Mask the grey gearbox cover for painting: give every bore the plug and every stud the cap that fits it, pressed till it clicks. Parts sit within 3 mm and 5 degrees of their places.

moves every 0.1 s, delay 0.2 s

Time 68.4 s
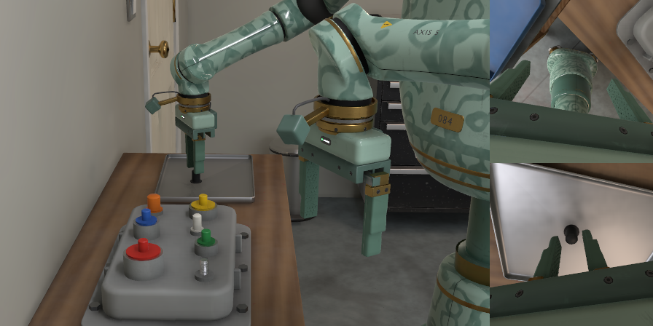C519 R474621599500600500458500591031e537535619 L529585441501600500451501587110e583520394

R501503500
hold
hold
R500499500500500500469
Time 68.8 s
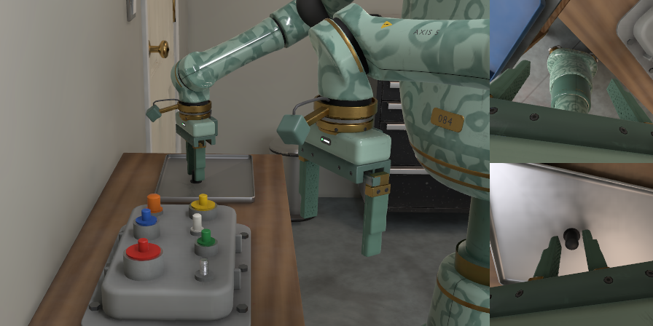C519 R474624599500600500458500591031e537538617 L529585441501600500451501587110e583520394

hold
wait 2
R500499500
R500492500
R500485498
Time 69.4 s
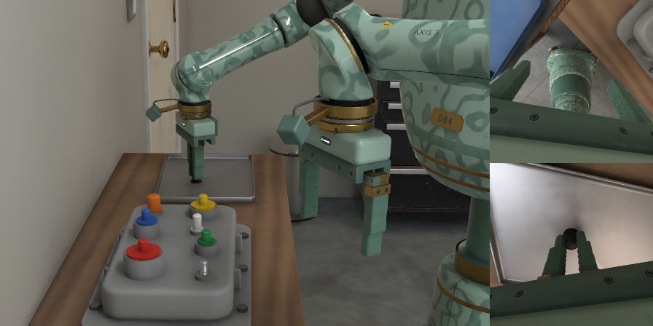C519 R474624599500600500458500591016e537538617 L529585441501600500451501587110e583520394

R501478489
R502474478e498489506
R503473466
R503474456
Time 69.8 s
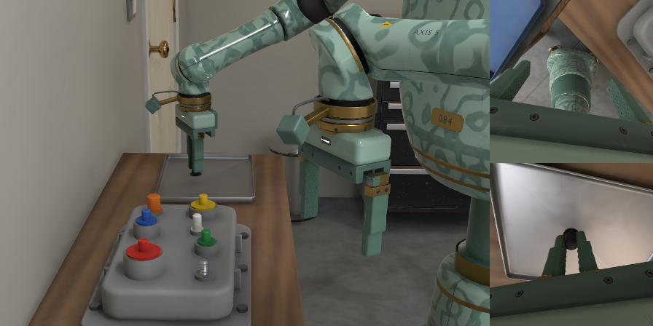C519 R474618597500600500458500591016e537534620 L529585441501600500451501587110e583520394

R503478451
R504481449
R504483448
R504485448
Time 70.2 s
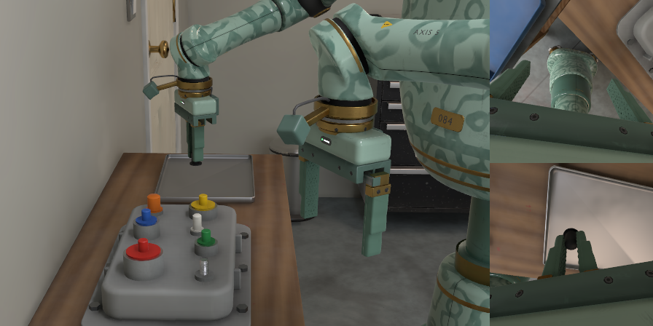C519 R476607580500600501458499591016e533532619 L529585441501600500450501587110e583520394

R504487448e485519475
R504488448e485521471
R504489447
R504490446
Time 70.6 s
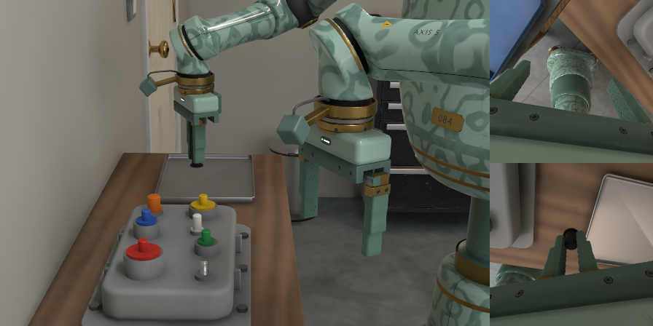C519 R478601558500600501458499591016e527537611 L529585441501600500451501587110e583520394

R504492446
R505493447
R505494447
R504495447e487512455
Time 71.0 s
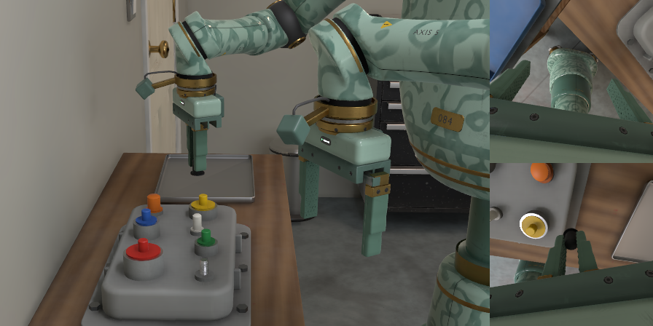C519 R480596535500600501458500591016e519545596 L529585441501600500451501587110e583520394

R504496446e490511453
R505497446e492507452
R505498447e494504452
R505499447e496502451
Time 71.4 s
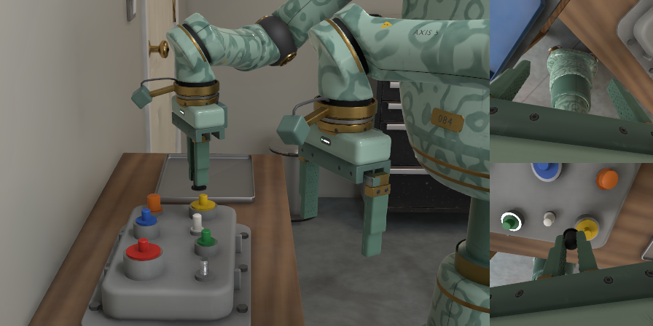C519 R482594512500600500458500591016e513549576 L529585441501600500450501587110e583520394

R505501447e499500450
R504502447e501498451
R504503451e503496454
R504503457
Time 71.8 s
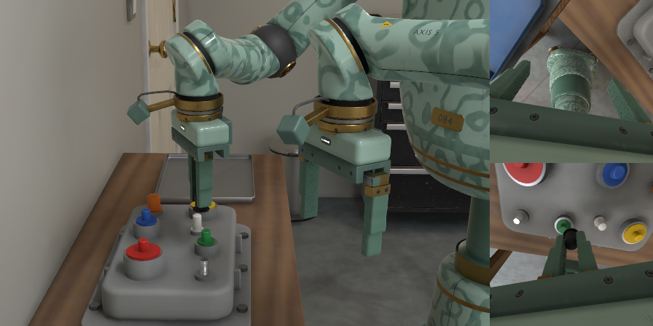C519 R484594488501600501458500591016e512550554 L529585441501600500451501587110e583520394

R503502469
R502502482
R500502493
R500501498
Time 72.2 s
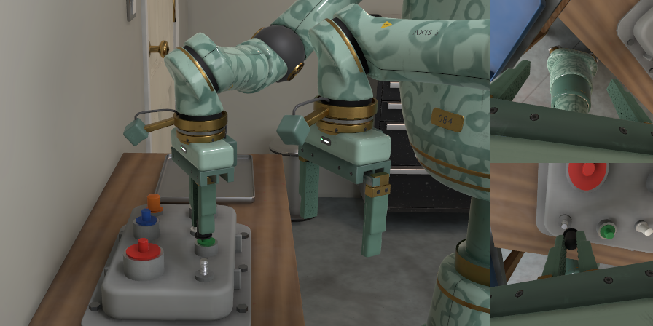C519 R486595470501600501458500591016e513547536 L529585441501600500451501587110e583520394

hold
hold
R501507502
R501515503500500501500
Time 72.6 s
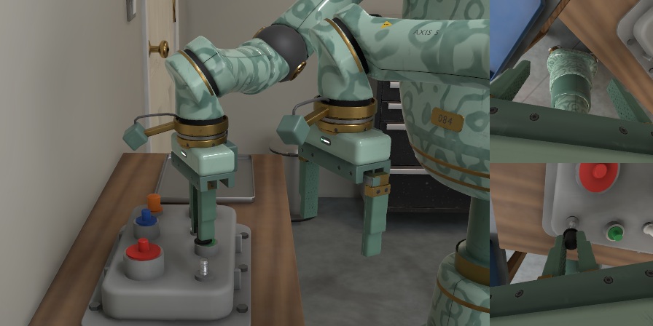C519 R486596468500600500458500591016e514547534 L529585441501600500451501587110e583520394

R501518502
R501517501
R501515500
R500514500
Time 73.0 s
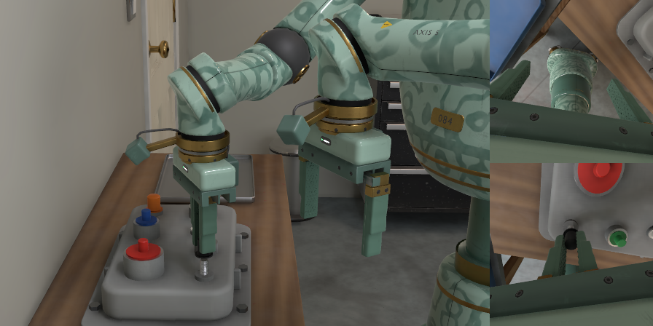C519 R487602468500600500458500591016e515549535 L529585441501600500450501587110e583520394

R501513501
R501512501
R501512501
R501512501
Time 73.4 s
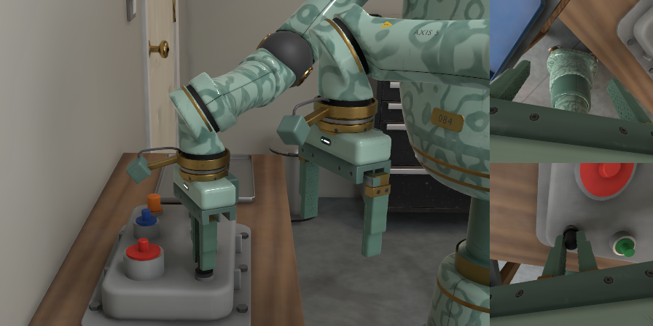C519 R487608468499600500458500591016e516550535 L529585441501600500450501587110e583520394

R501513501
hold
hold
R501507502
R501501501500500499513
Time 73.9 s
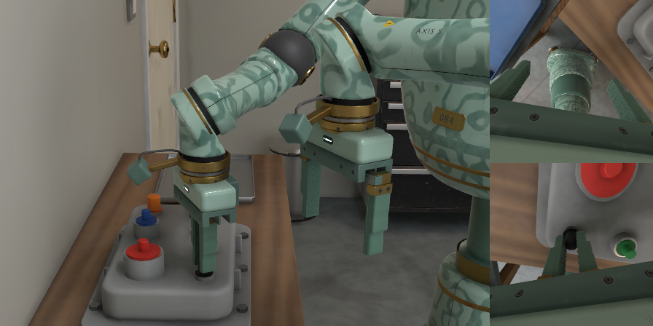C519 R486608468499600500458500591016e516549534 L529585442501600500451501587110e583520394

R501500501
hold
hold
hold
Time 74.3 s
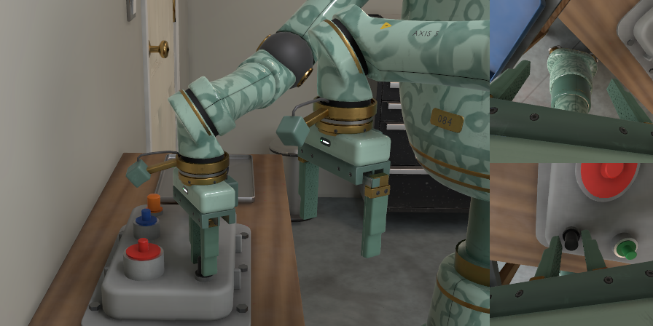C519 R486609468500600500458500591029e516550534 L529585441501600500450501587110e583520394

hold
R500492500
R501483501500500500531
R503471503
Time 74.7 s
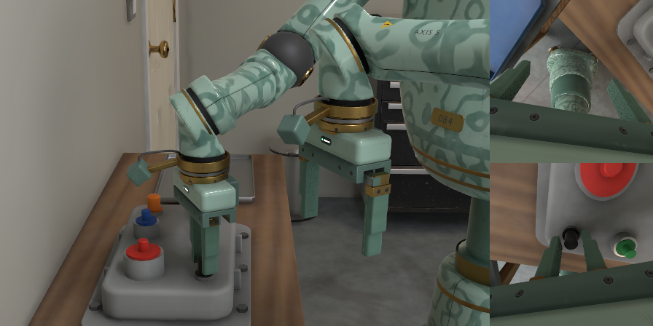C519 R487608468500600500458500591029e516550534 L529585441501600500451500587110e583520394

R506461506
R511456512
R516458519
R520466523
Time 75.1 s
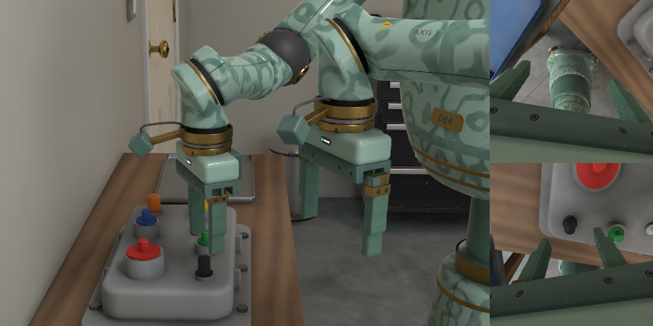C519 R488597470500600499458501591060e515549537 L529585441501600500451500587110e583520394

R520475523e483488526
R516484518e483486521
R511491512e488488514
R506497506
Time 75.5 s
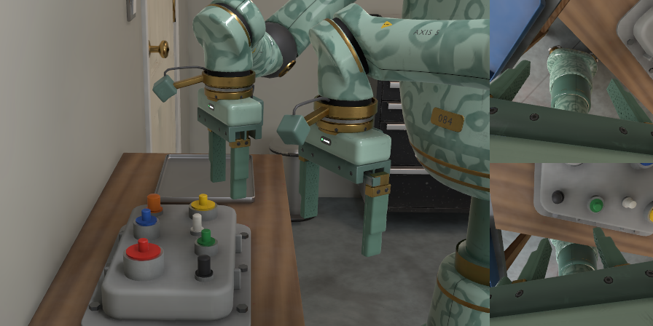C519 R495582478499600499458501591060e509547547 L529585441501600500451500587110e583520394

hold
hold
hold
hold
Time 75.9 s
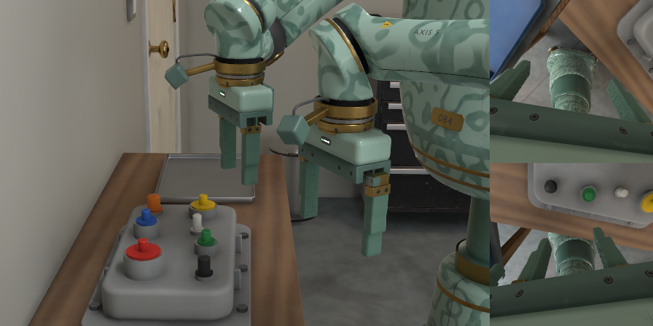C519 R498580482500600499458500591060e506544551 L529585441501600500450500587110e583520394

hold
hold
hold
hold
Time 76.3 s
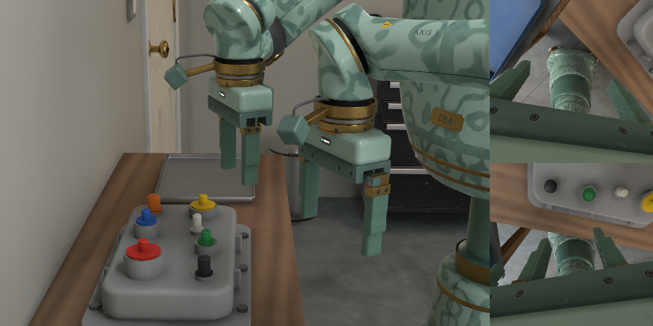C519 R498580482500600500458500591060e506544551 L529585441501600500451501587110e583520394

hold
hold
hold
hold
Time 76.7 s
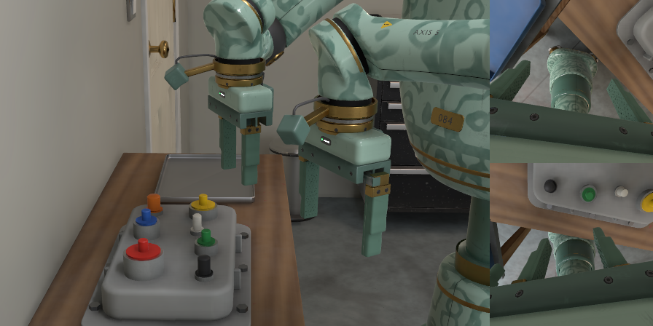C519 R498580482500600500458500591060e506544551 L529585441501600500451501587110e583520394

done
